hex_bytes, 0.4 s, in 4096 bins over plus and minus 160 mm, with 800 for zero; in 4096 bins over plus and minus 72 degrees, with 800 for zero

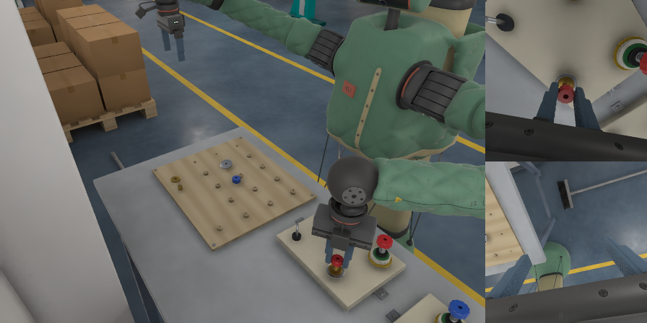R -238 406 1178, 0 100 0, -51 0 86, 110. L 177 608 486, 0 100 0, 92 0 -39, 24. Camera 1497, -2 59 81, 100 3 0

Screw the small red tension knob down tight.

8027FD8008008008000008008058038087F6D2DE12
